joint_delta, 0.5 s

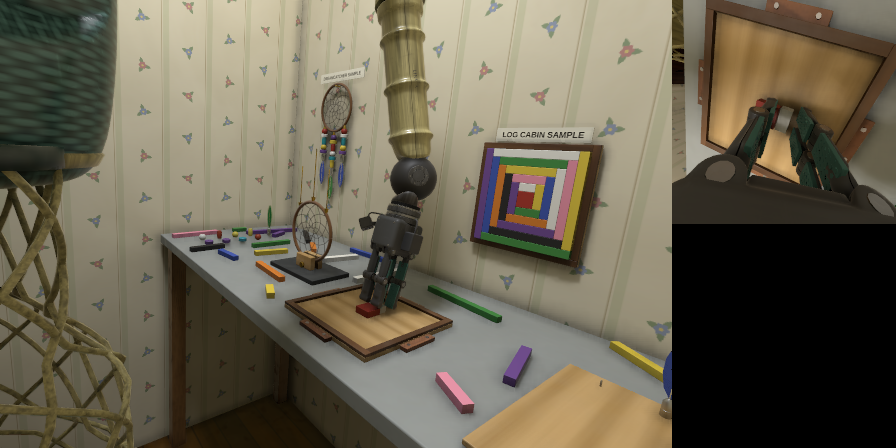R joints 112 2 -16 114 48 -21 50, 512 -353 37, -26 7 -96, 92 -29 -27, 29. Torso joints 777. Camera -91 -620 289, 83 52 -18, 54 -84 8

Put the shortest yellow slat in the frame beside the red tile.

R517495504519505510503499
